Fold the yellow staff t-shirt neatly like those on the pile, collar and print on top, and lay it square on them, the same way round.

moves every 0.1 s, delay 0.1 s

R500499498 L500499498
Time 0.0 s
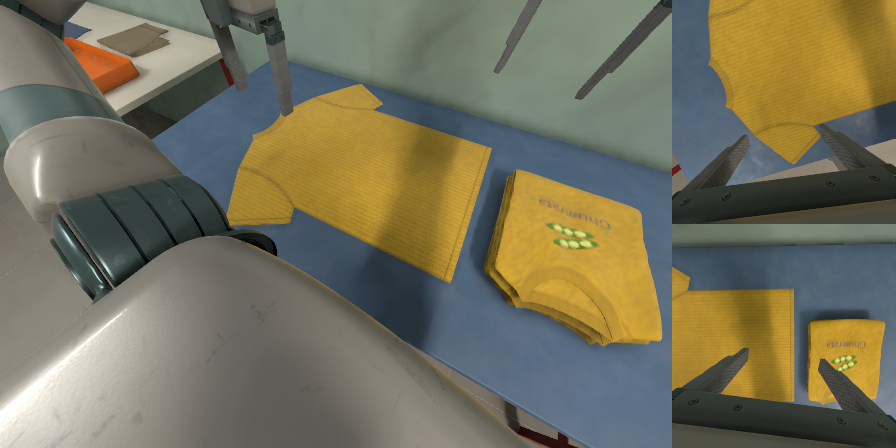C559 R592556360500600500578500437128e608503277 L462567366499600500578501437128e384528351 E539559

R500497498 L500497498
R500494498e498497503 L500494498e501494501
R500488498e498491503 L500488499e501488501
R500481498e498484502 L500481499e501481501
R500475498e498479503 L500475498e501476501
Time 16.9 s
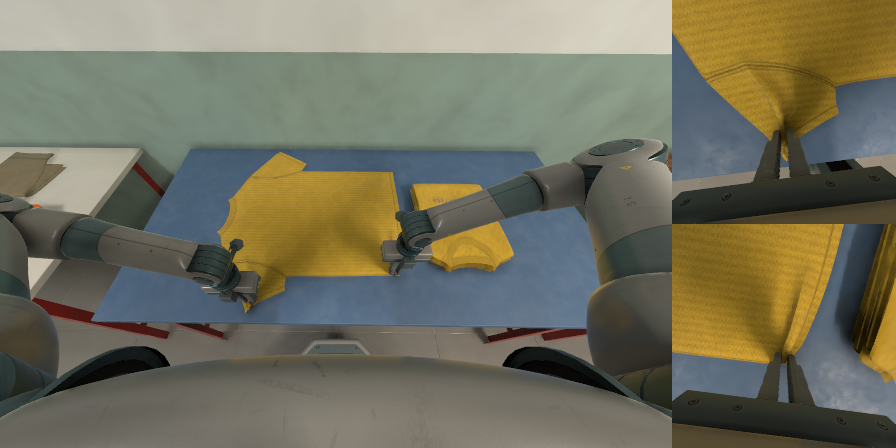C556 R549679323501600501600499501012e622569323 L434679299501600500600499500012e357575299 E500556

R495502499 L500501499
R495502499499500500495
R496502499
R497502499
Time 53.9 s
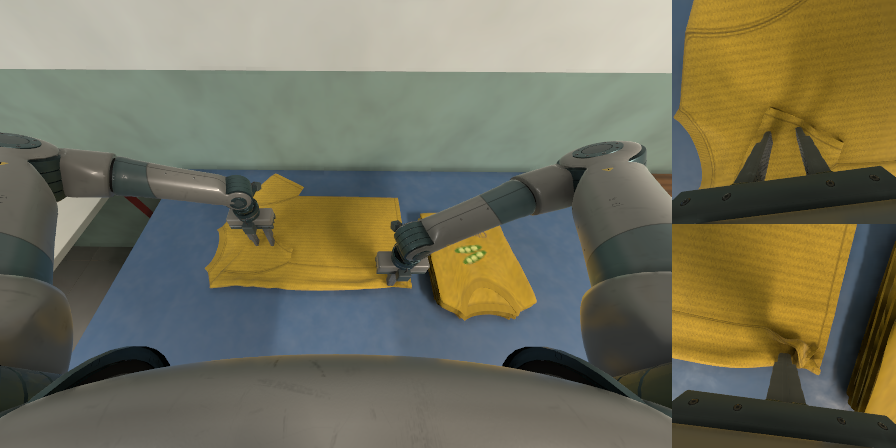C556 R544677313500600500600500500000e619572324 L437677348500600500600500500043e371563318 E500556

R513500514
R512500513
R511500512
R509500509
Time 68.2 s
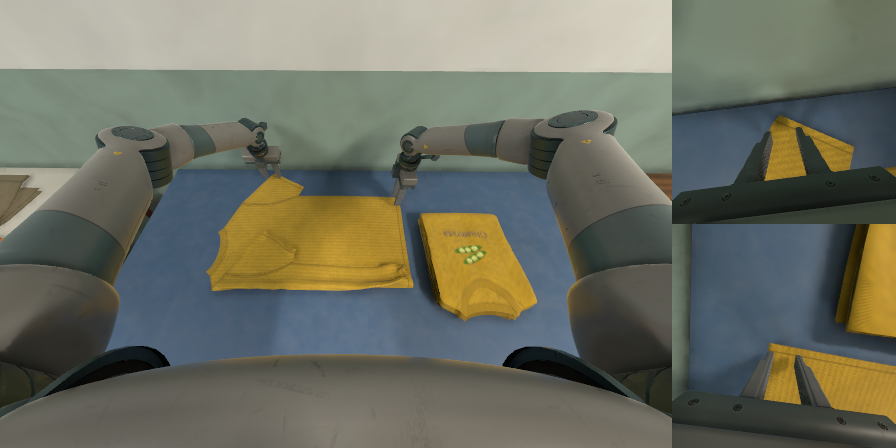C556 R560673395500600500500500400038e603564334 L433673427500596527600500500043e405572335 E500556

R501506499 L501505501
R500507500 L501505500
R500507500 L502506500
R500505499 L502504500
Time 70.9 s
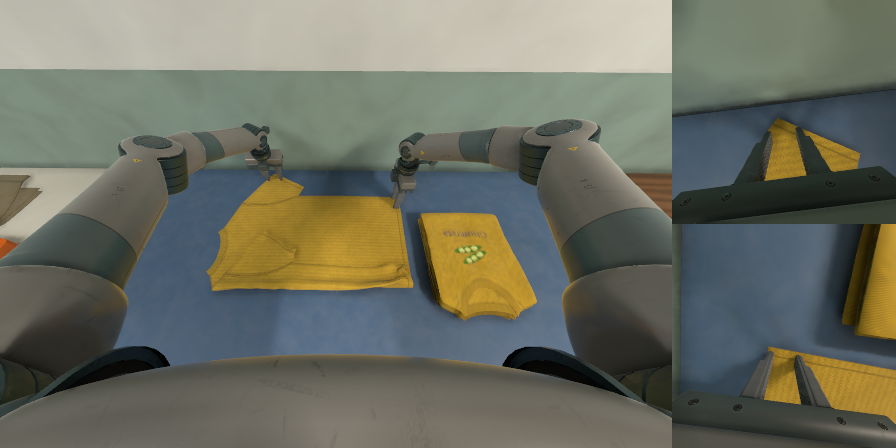C556 R560678396500600500500500400038e601568335 L433678429500596527600500501043e410577336 E500556

R500502499500500500495 L500501499501500500494
R500502498
R500502496500500500490 L500502499500500500490
R500503495501500500490
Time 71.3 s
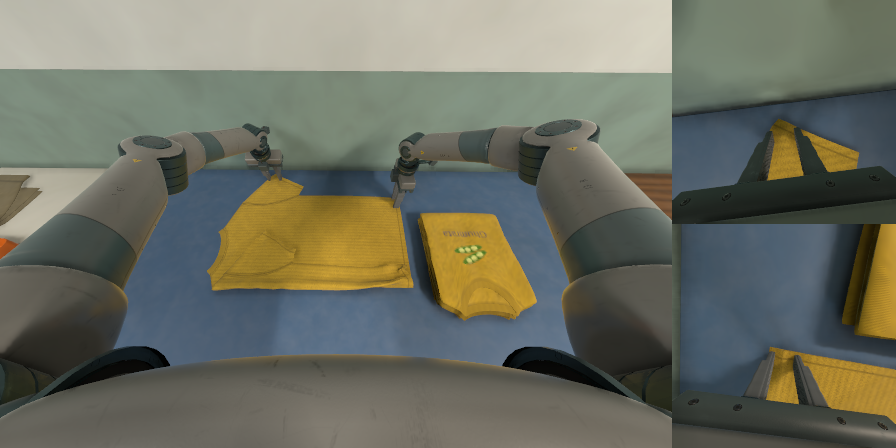C556 R560678396501600500500500400025e601568335 L433678430500596528600500501030e410577336 E500556

R500503494 L500502498500500500495
R500502493500500500497
R500502493500500500490 L500501497500500500490
R500503494 L500502498500500500490
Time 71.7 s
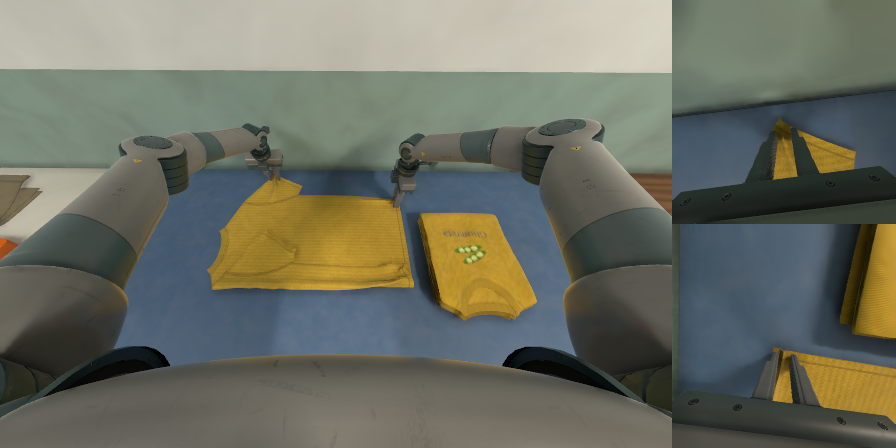C556 R560678395501600500500500400014e602567334 L433678430500596528600500501016e410577336 E500556

R500503494500500500497 L500502498500500500497
R501503493
R501503493499500500495 L500502498500500501494
R501502493
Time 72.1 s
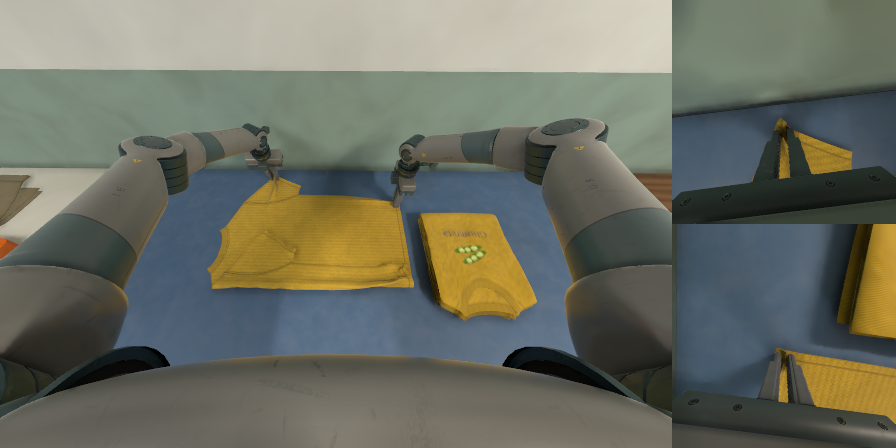C556 R560678394501600501500501400005e603567334 L433678430500596528600500501005e410577336 E500556

R501503493499500500495 L500502498500500500495
R501503493 L500502498500500500500
hold
hold
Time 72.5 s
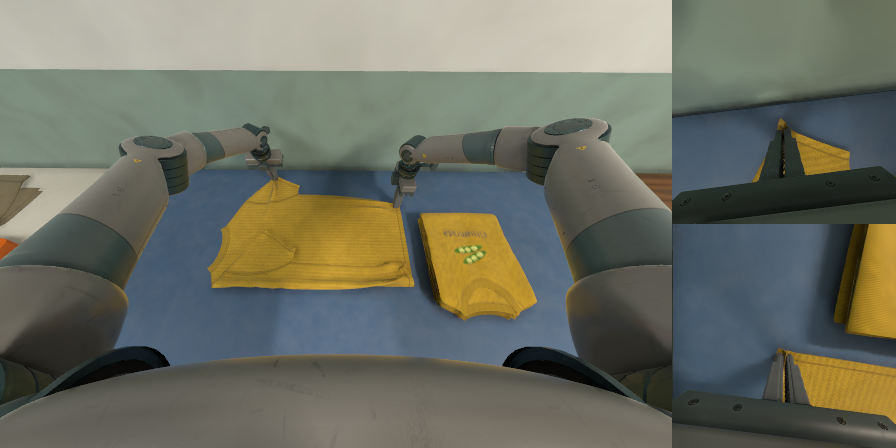C556 R560678392500600500500500400004e604567334 L433678430500596528600500501003e410577336 E500556

hold
hold
hold
R501503497
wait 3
R501502496501500500500 L500499495
R501501496 L500495491
R501500495502500500500 L499491488501500500500
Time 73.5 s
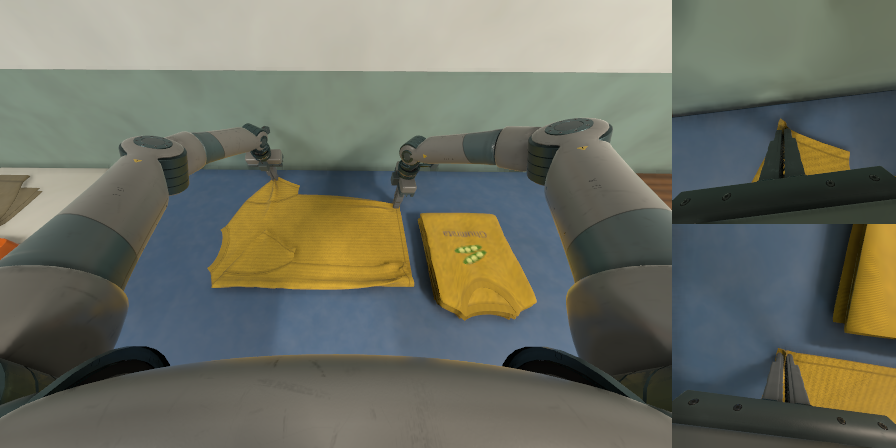C556 R560678392500600500501500400004e604567333 L433678430500596528600500501003e410577336 E500556

R501498494502500500500 L499487487502500500500
R501497494502500500500 L500483486
R500496494503501500500 L500482484502500500500
R500495495503501500500 L500481482502500500500
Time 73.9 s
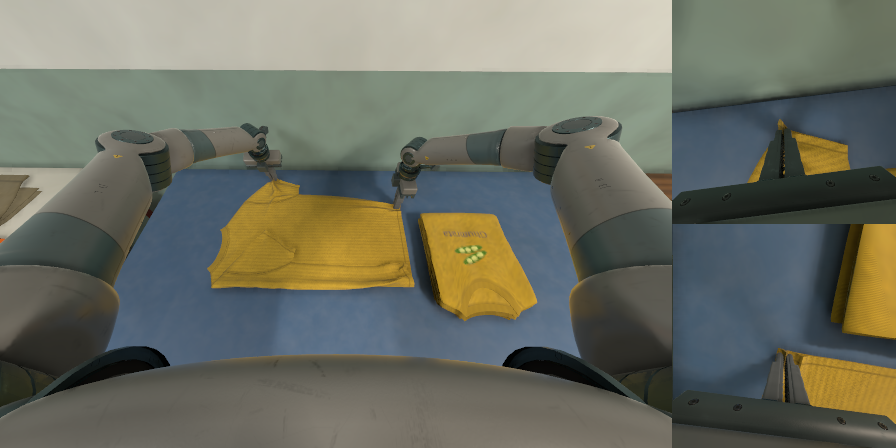C556 R560678391500600503501503400004e606565332 L433675426500596530600500501003e403573334 E500556

R500494495503500500500 L500480481502500500500
R500493495504500500500 L500478479502500500500
R500493494504500500500 L501476477503500500500e478478493
R500493494505500500500 L501473474503500500500
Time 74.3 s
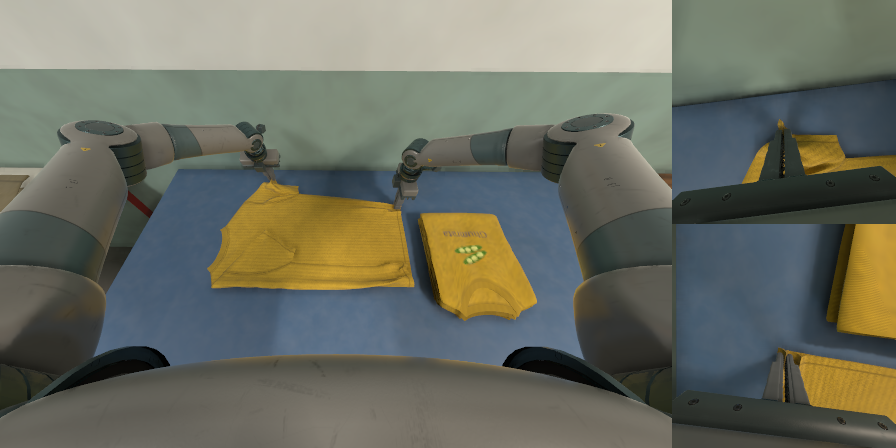C556 R560677389500600506500506400004e609564331 L433669420499595532600500501003e394567332 E500556

R501493493506500500500 L501471472504500500500
R501493492507500500500 L500469469505500500500
R500492491507500500500 L501468466505501500500
R500492491508500500500 L501466464506500500500
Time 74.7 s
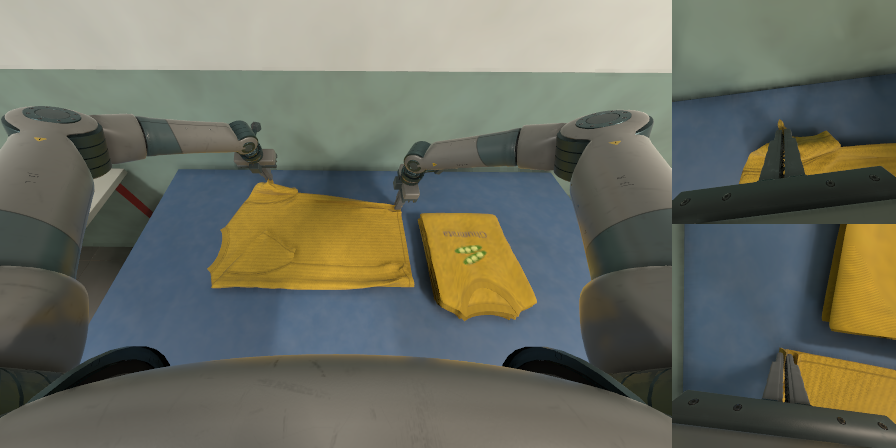C556 R560675388500599512500512401004e612561330 L433660412499593537600500501003e385558328 E500556

R500492491508500500500 L501466462506500500500
R500493490509500500500 L501467460508500500500e471484479
R500493490509500500500 L501467459509500500500e473486479
R500493489510500500500 L501469457510500500500
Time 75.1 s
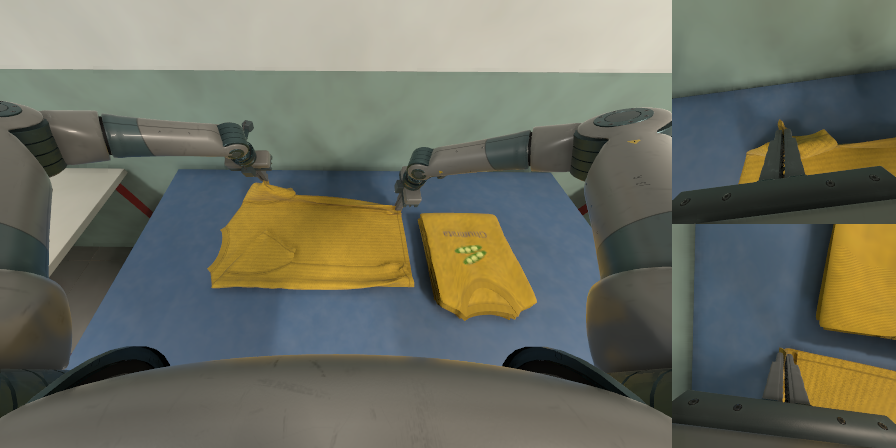C556 R560672385501598521500521402004e617559328 L434649401499590544600500501003e374552321 E500556

R499493489510500500500e511498493 L501470455510500500500
R500493489510500500500 L501475455511500500500
R500493490510500500500 L501482456511500500500
R500495490510500500500 L500494458512500500500
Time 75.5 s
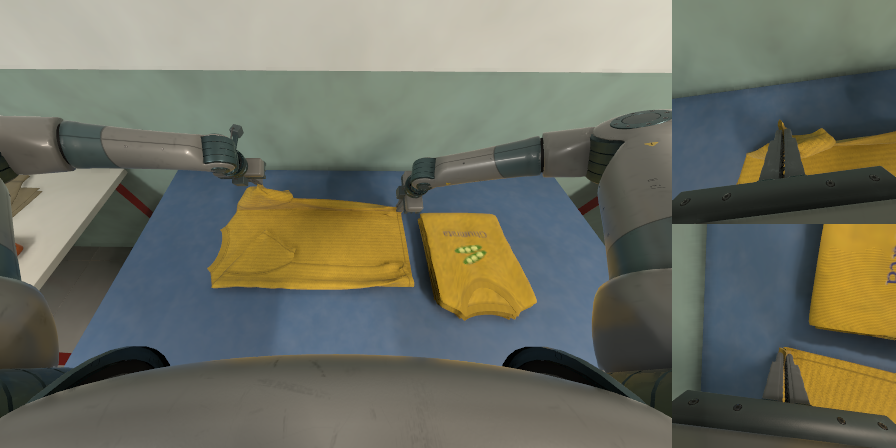C556 R560670382501595532500532405004e621558325 L434640387499584554600500501003e365550313 E500556

R500496490510500501500 L500505460513500500500
R500498490509500501500 L500513463513500500500e489529485
R500499491509500500500 L501519465513500500500e494531489
R500500492508500500500 L500520469512500500500e496531490
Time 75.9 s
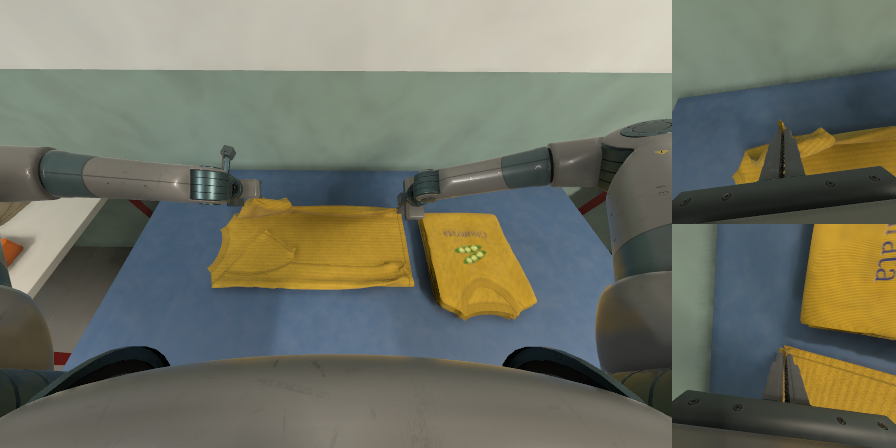C556 R560669379500591542500542409004e625561322 L434640374499576565600500500003e359557306 E500556

R499501492508500500500 L501520471511500500500
R500501492507500500500 L500519474510500500500
R500500493507500500500 L501518476509500500500
R500501493506500500500 L501517479508500500500
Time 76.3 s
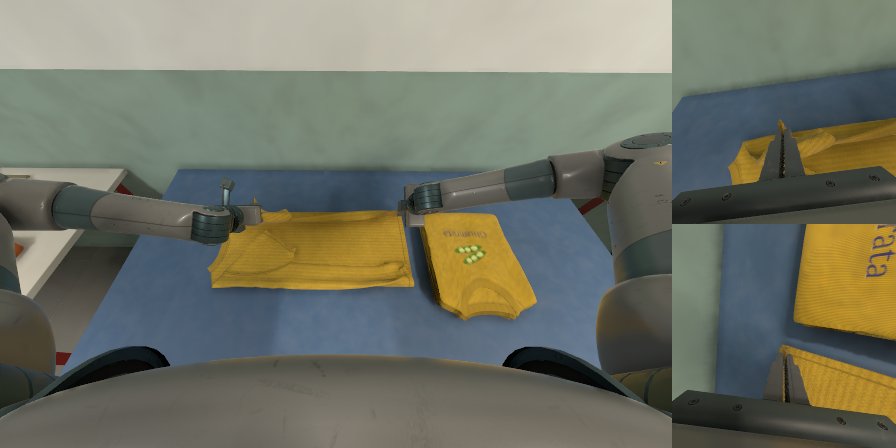C556 R560669377500587549500549413004e627565320 L434647365499567574600500501003e358567303 E500556

R500501494506500500500 L500515481507500500500
R500501494505500500500 L500514484506500500500
R500501495504500500500 L500513485506500500500
R500501496503500500500 L500512487505500500500
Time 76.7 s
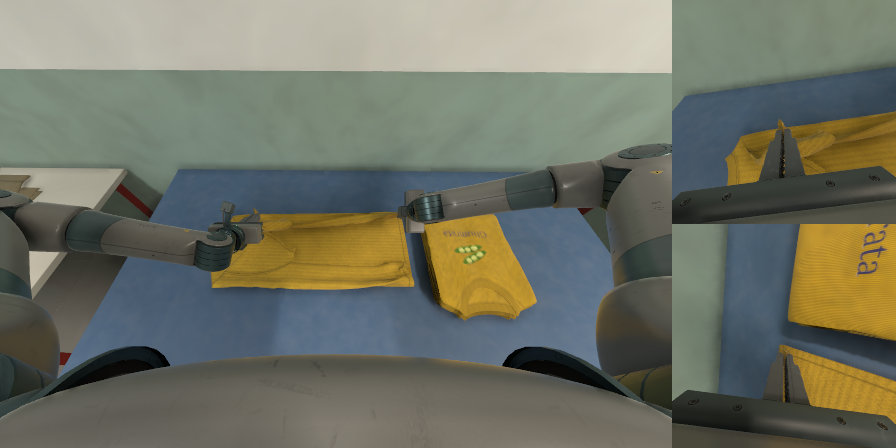C556 R560670375500584555500555416004e629568318 L434652359500561579600500501003e357575300 E500556

R501502496503500500500 L500511488505500500500e504514498
R501502496503500500500 L500510490504500500500
R501501496503500500500 L500509491504500501500
R500500497 L500507493
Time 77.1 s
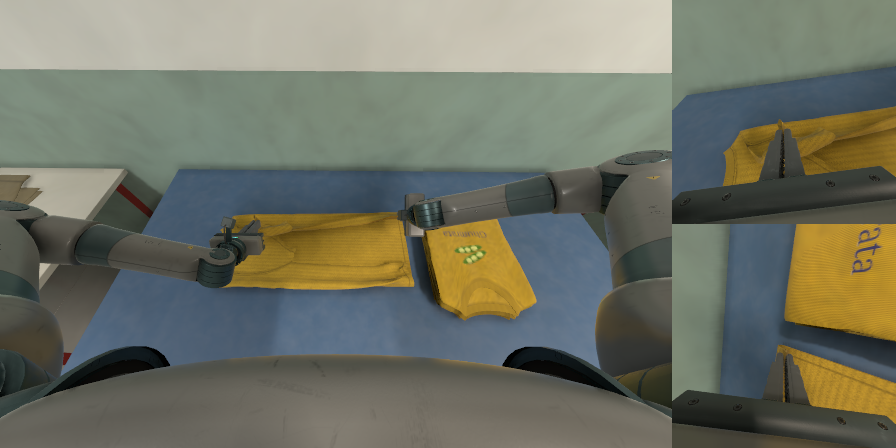C556 R560671374500582557500557418004e629570317 L434656355500556583600500501003e358581298 E500556

hold
hold
hold
hold
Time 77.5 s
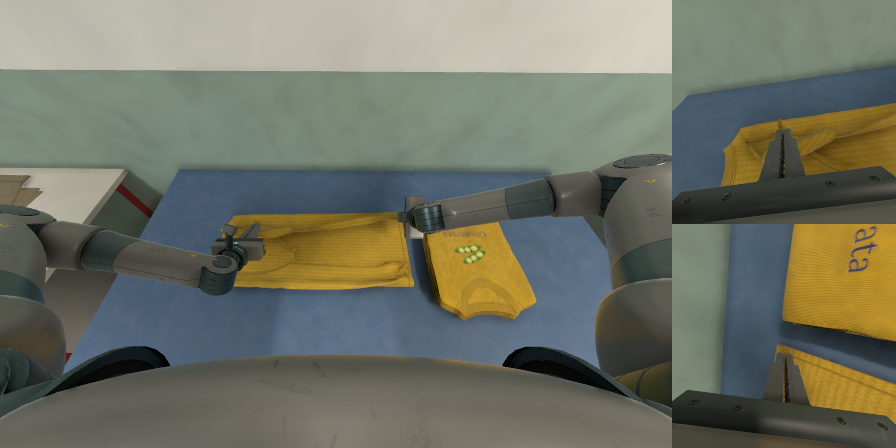C556 R560671373500581559500559419004e630571316 L434658353499555584600501501003e359583298 E500556

hold
hold
L500500500
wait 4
R500499498 L500500497
R500500497 L500502495
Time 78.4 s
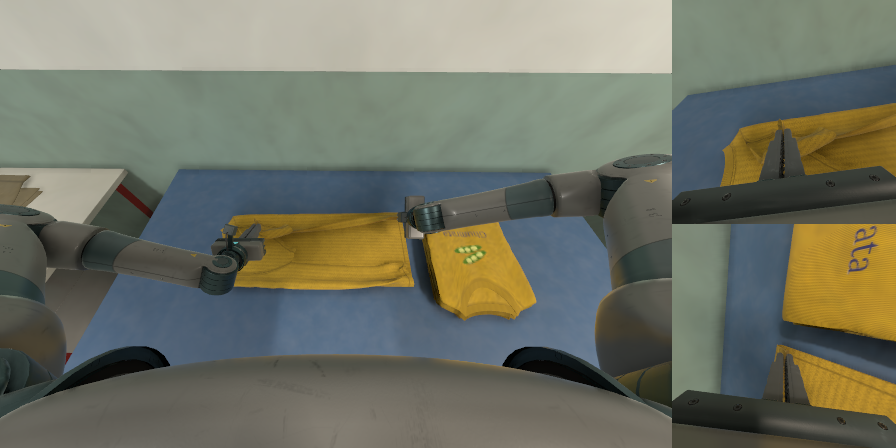C556 R560671373500581559500559419004e630571316 L434658354499555584600501501003e359583298 E500556

R500500495500500500500 L500504492501500500500
R501501494499500500500 L500506489
R501501492 L500508486502500500500
R500502490499500500500 L501510483503500500500
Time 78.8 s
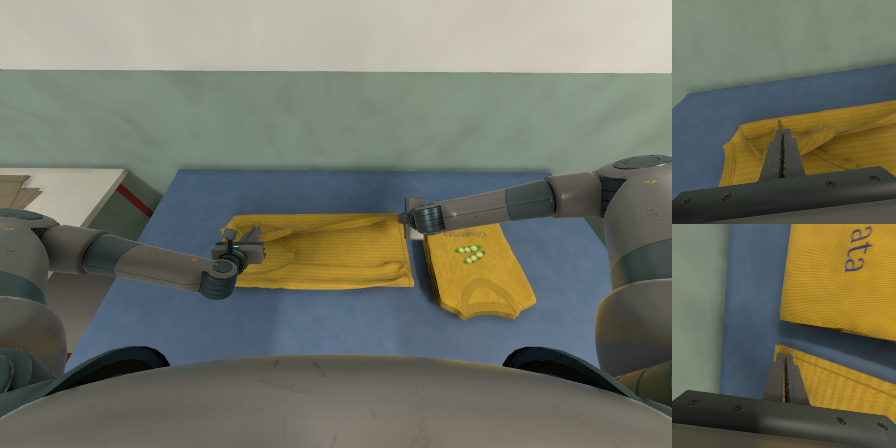C556 R560672372500581558500558419004e630572316 L434660351499554584600500501003e359585297 E500556

R500502489499500500500e501499500 L500512481
R500501489 L500512481503500500500
R500501490499499500500 L500511482e502512496
R500501491 L500509484502500500500
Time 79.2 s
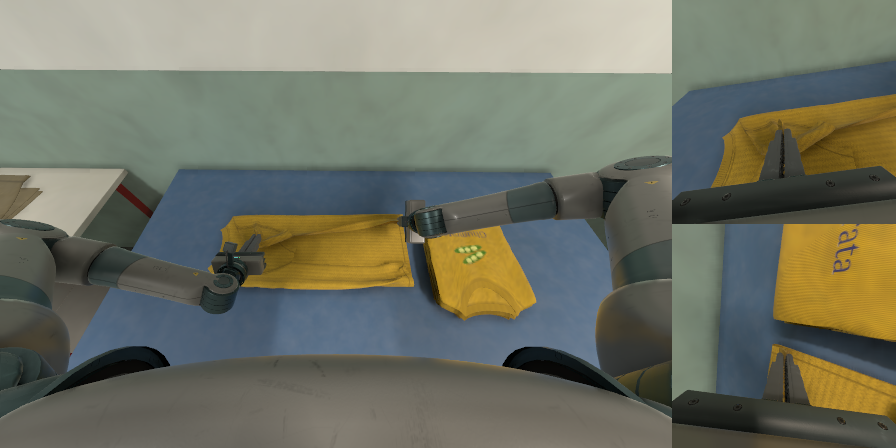C556 R560672369500582557500557418004e630572316 L434664346499552586600500501003e359589295 E500556

R500501493499500500500 L501507488
R500501495 L501505491e500509493
R500500496 L500503494
hold
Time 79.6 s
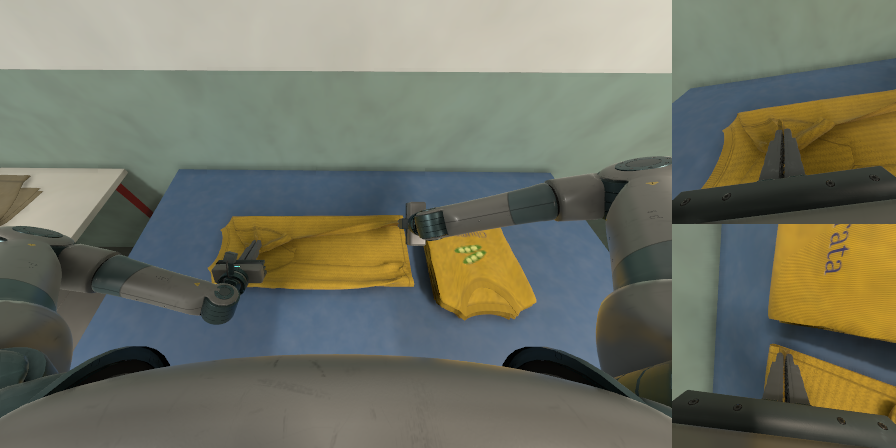C556 R560673367500583556500556417004e631572315 L434666342499551586600500501003e360593293 E500556

hold
hold
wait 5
R500499499500500500510 L500500498501500500515
R500499498499500500516 L500500497501500500531
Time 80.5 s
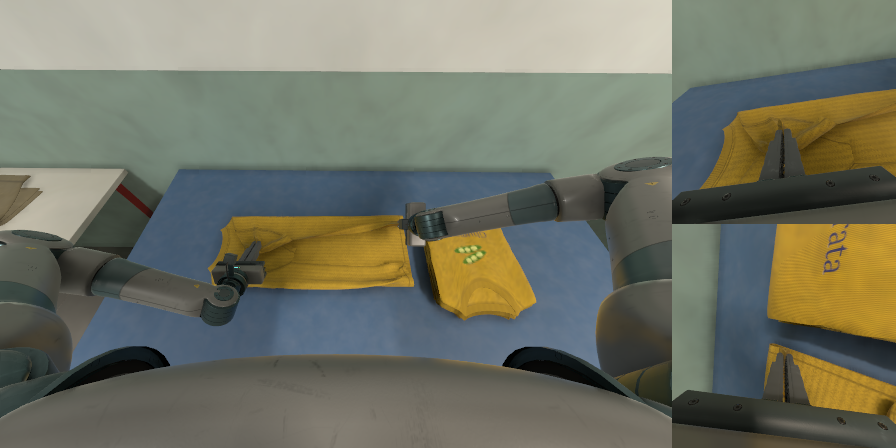C556 R560673367500583556500556417004e631572315 L434667342500550586600500500003e359594292 E500556

R500499496 L500500495
R500499494498499500500 L501499494500500500510
R500500491498499500500 L501499492
R500500490497500500500 L501498491498500500500
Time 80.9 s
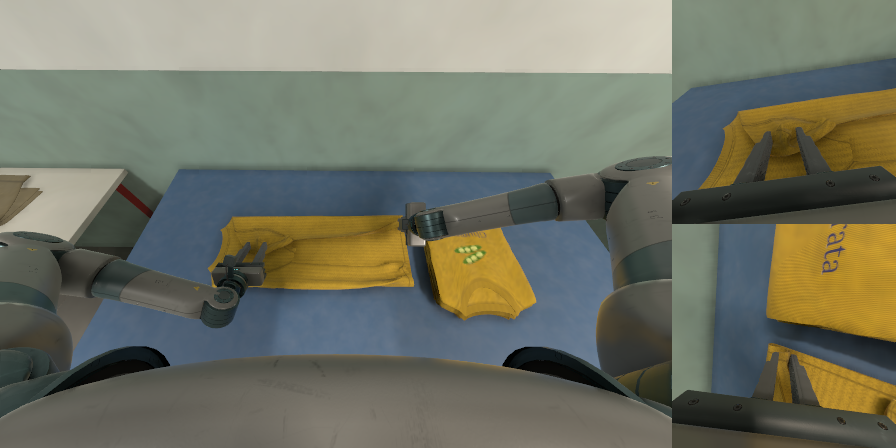C556 R560673366500583555500555417020e631572315 L434667341500550587600500501044e360594291 E500556

R500500489497500500500 L500498491497500500500
R500500488497500500503 L500497493496500500500
R500499487497500500500 L500496493495500500500
R500499484496500500500 L500495493494500499500
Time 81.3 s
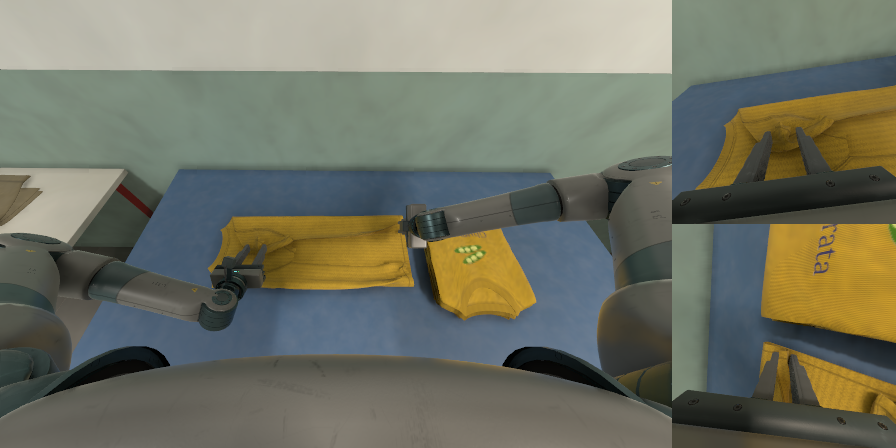C556 R560673363500585552501552415020e631571315 L434667338500552585600500501044e359594291 E500556

R501499481495500500500e502495500 L500494492492500500500
R501499478494500500500e502494500 L500492491490500500500e494483505
R500497476493499500500e501491501 L500491492487500500500e495478508
R499495473491497499500e502489501 L500490493485500500500
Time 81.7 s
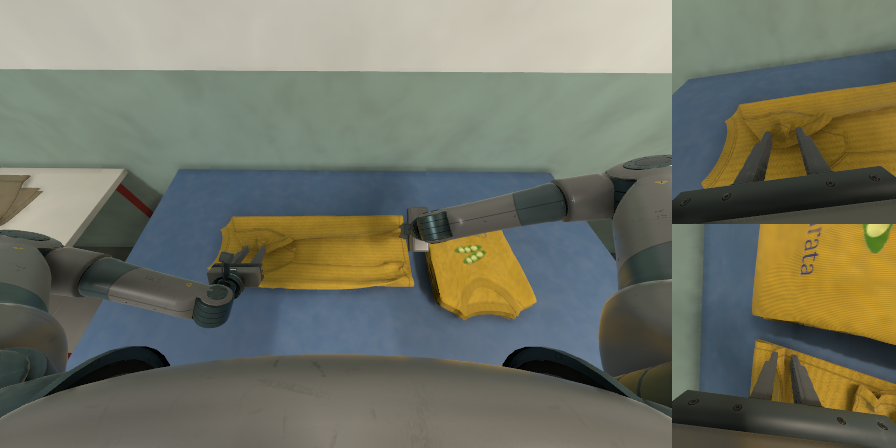C556 R560673358500588548501548412023e632570314 L434665336500559581600500500044e357591291 E500556

R499490473490496498503e504490499 L501490495484500500500
R499485475489494497506e506490497 L501489496483500500500
R499481481489493497500 L502488497482500499500
R499481487490491497504 L502488499482500499500
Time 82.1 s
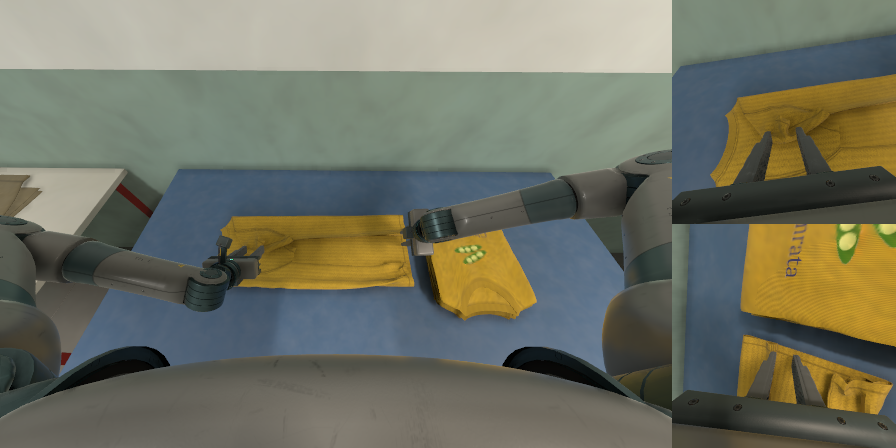C556 R560670349500592539505539408029e634567314 L434662335500572569600500500044e356582294 E500556

R499481492492490497500 L502489500484500500500
R499482496493490497500 L501490502486500500500
R499483497494491497500 L501492502488500500500
R499485497495493498503 L502493503490500500500
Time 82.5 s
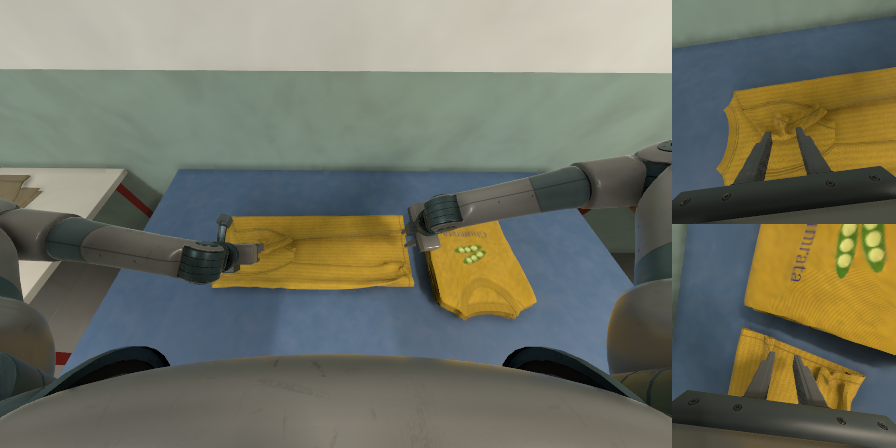C556 R559665346499596529516529406033e634561314 L435659335500584555600500501044e355573297 E500556

R499487498496494498500 L501494503492500500500
R499490498 L502495502494500500500e501485508
R500493499498497499500 L501496502496500500500
hold
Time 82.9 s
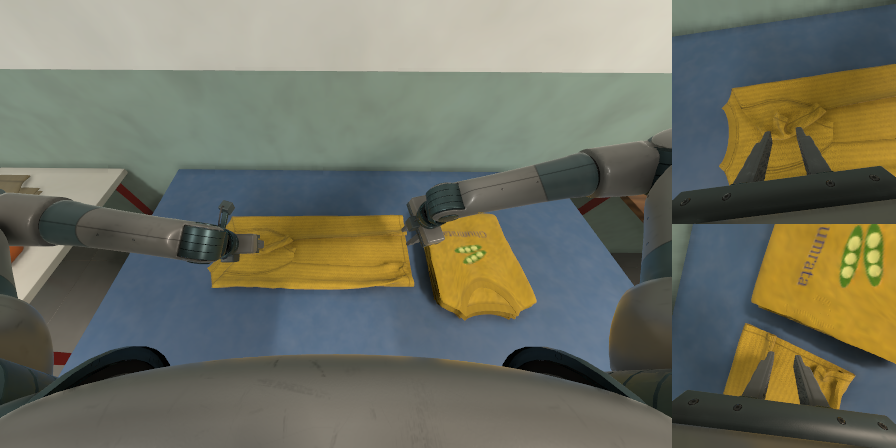C556 R559660346499597525523524406036e633556315 L435657336500589546600500500044e355568299 E500556

hold
R500499499
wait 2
R500500500500499500500 L500499501499500500500
R500500501500498500500 L500500504497500500500
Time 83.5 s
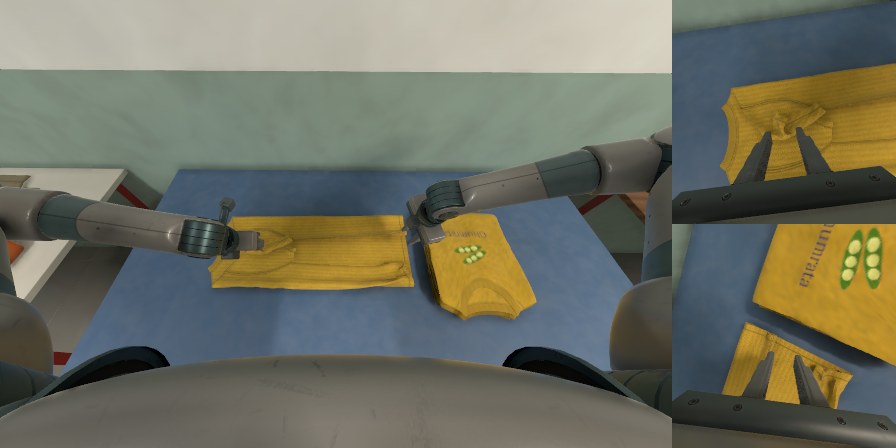C556 R559660346500597524525523406036e633555316 L435657336500590544600500500044e356567300 E500556

R500500501500496499500 L500500508496500500500
R499500502500496499500 L500500510495500500500
R499500502500495499500 L501501513494500500500
R499500502499495500500 L501502515493500500500
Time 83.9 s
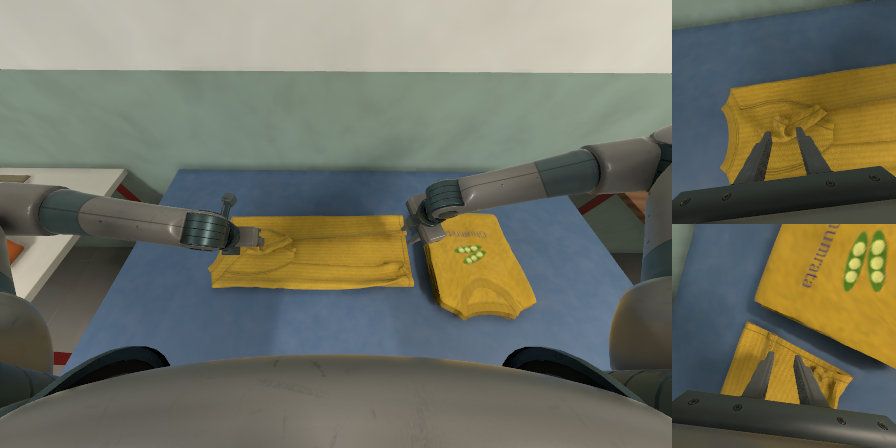C556 R559660346499597523528523407036e633555316 L435657339500591541600500500044e356565301 E500556

R500500502499494500500 L501503518492500500500
R500500503499494499500 L500503520491500500497
R500500504499493499500 L500505523489500500500
R499500504499493499500 L501506525488500500500e514488519
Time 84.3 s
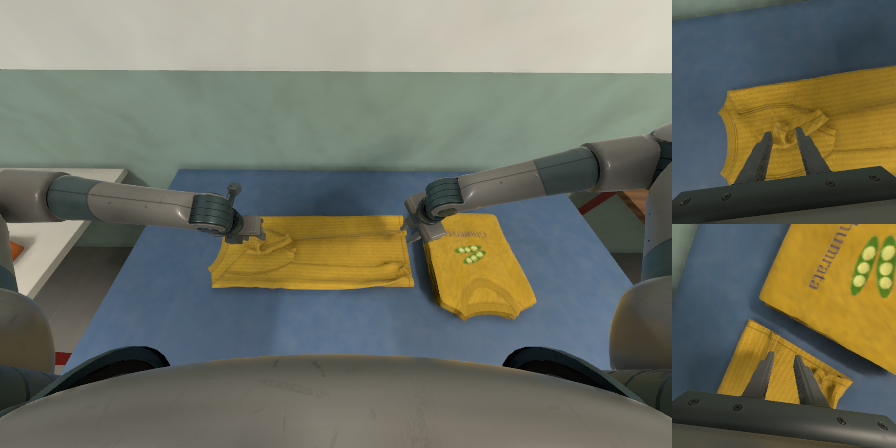C556 R559660347499597522534522408036e633554316 L435658344500595533600500500041e358562304 E500556

R499500505499492499500e495493505 L501507527487500499500e519488522
R499500505499491499503 L502508529487500499500
R499500506499490499500 L501510531488500500500
R499501506498489499500e498500502 L502512531489500500500
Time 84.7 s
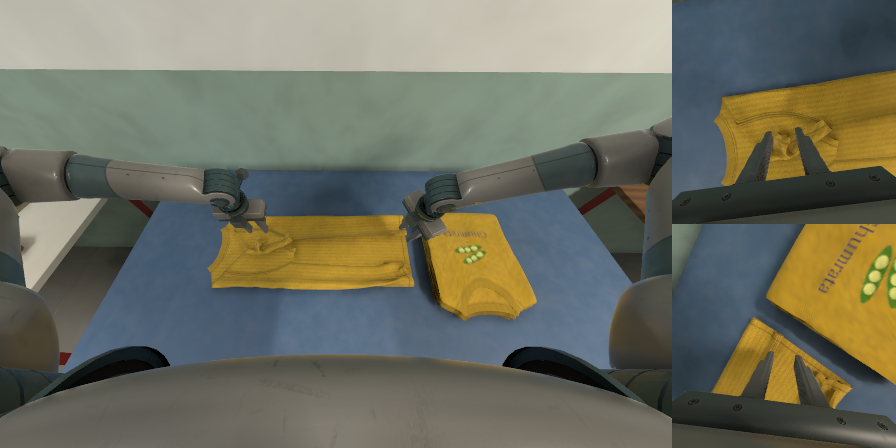C556 R558661349498598521542520412039e631552317 L435661353500598519600500500041e363559311 E500556

R498501506498488499500 L502514527491500500500
R498501506498488498500 L501515521492500500500
R498501507498487498500 L500517513493500500500
R498500508498486498500 L500518506495500500500
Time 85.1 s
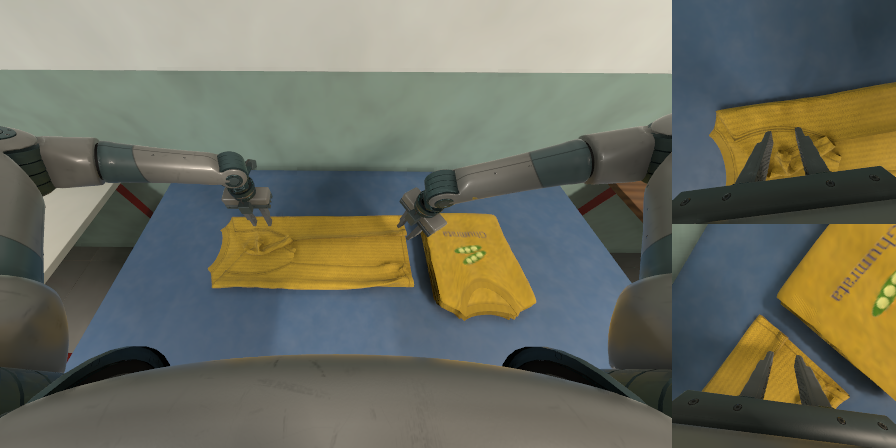C556 R558661351497598518553517417039e630552318 L435666362500600507600500500041e370560317 E500556

R499500508498486498500e495501504 L500518501496500500500
R499501508498485498503e496506503 L500517500
R498501508498485498500e496508503 L500515499498500500500
R499502509498484498500e494503505 L500514498
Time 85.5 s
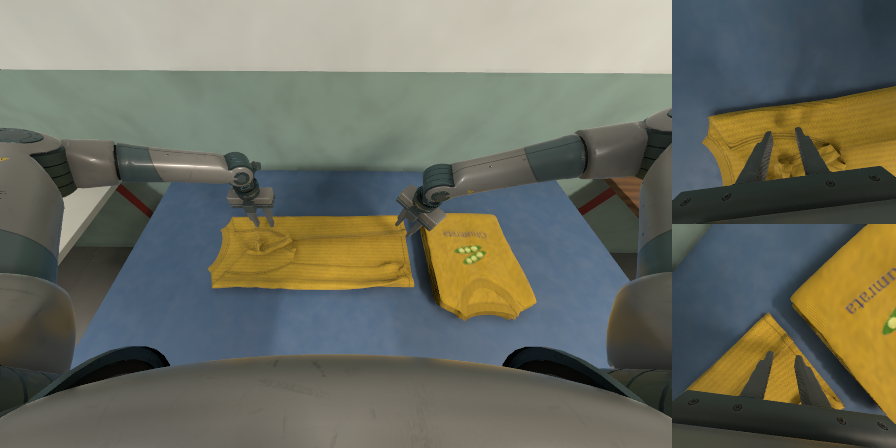C556 R557662354496599516566514426039e629551319 L436672364500600501600500500041e374563320 E500556

R498501510498484498500 L500509496
R498501510498484498504 L500505495
R498501509498484498500 L500501493
R498501509498484498500 L500500490
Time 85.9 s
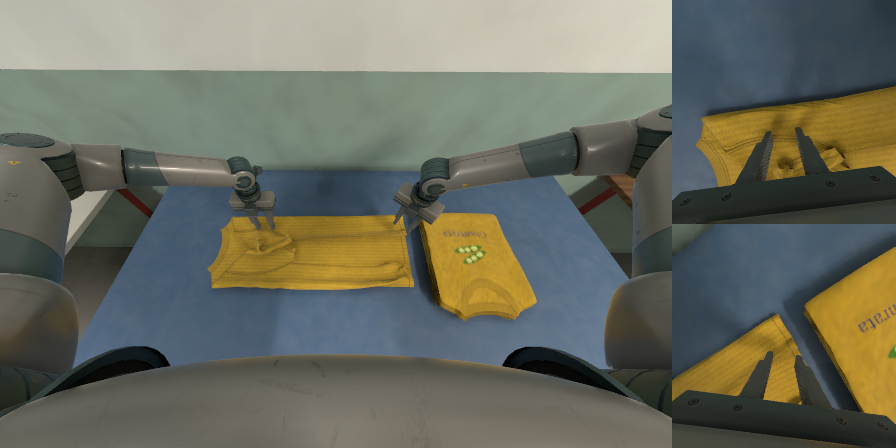C556 R557663357496599512579511439043e627552321 L435675363500600500600500500041e375565320 E500556

R499501509498484498500 L500500488
R499501509498485498500 L500500486
R499501509498485498500 L500500484500500500497
R499501508498486498503 L500500481500500500508e496499497
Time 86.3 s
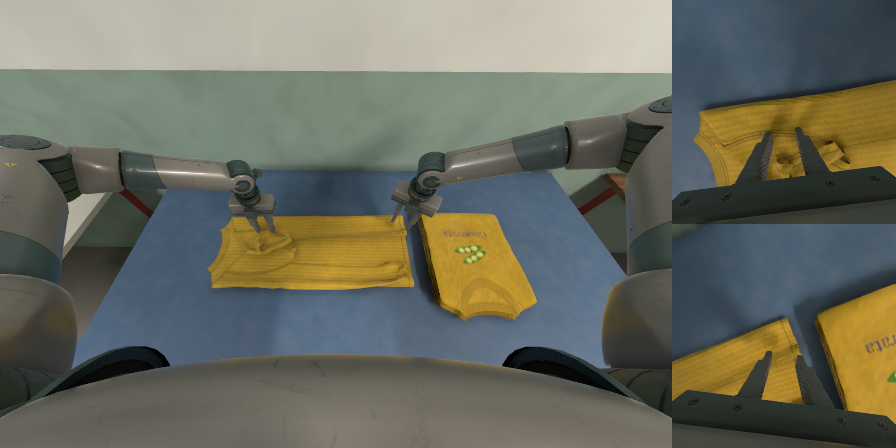C556 R556663361496600509588507454043e624551323 L436676360500600500600500500041e373565319 E500556

R499501508498486499500 L500500478
R499501508498487499500 L500500477
R499500507498487499500 L500500475
R499500506498488498500 L500500474
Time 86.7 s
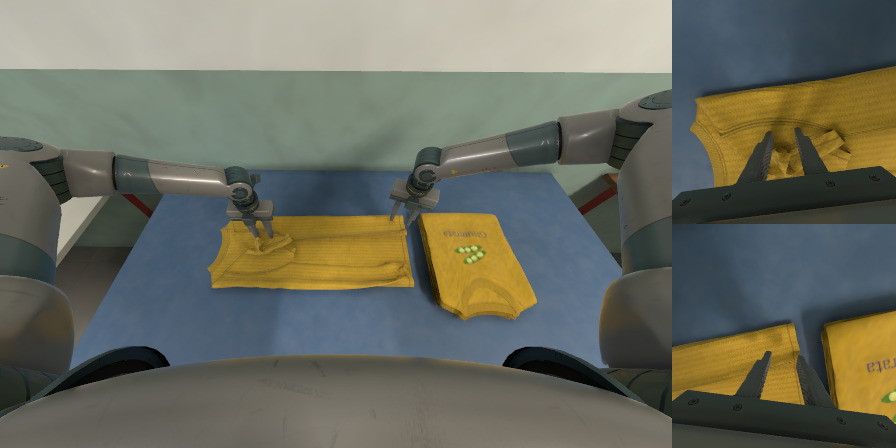C556 R556664364497600506595505469046e621550325 L436676354500600500600500500039e371565317 E500556

R499500506499489498500e489498508 L499499472
R499500506499490498500 L500499472
R500500505499491499500 L499499473
R500500504499491499500 L499500474
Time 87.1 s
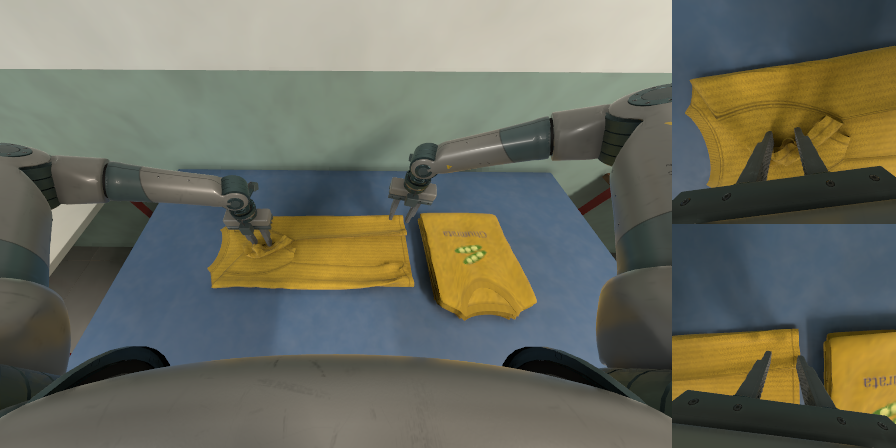C556 R556664366498600504598503481046e618550327 L435676345500600500600500500039e368565314 E500556

R500500504499492499500 L500500476e495501495
R499500504499493499500 L500499478e496500496
R499500503499494499500 L500499481
R500500503499494499500 L499499483
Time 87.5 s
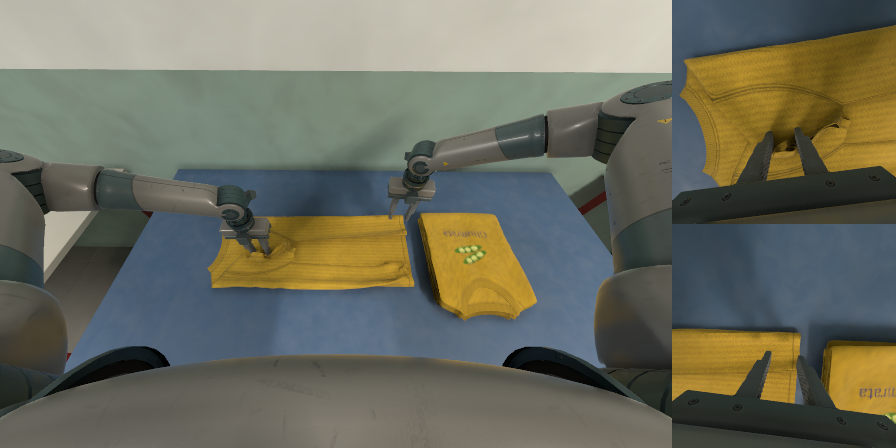C556 R555664368499600502600501490046e617550328 L435676338500600500600500500039e366566312 E500556

R500500502499495499500 L500499485
R500500502499495500500 L500499487
R500500502500496500500 L500499490
R500500502500496500500 L500499491
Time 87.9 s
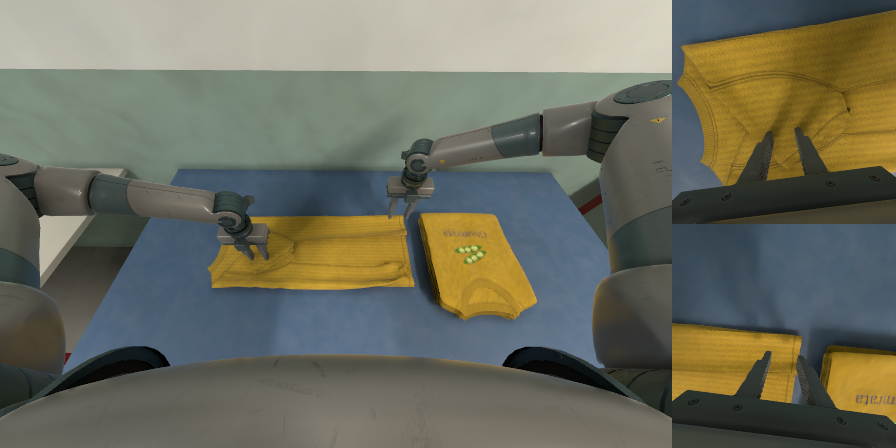C556 R555664369500600501600500496046e615550329 L435676333500600500600500500039e364566310 E500556

hold
hold
hold
hold
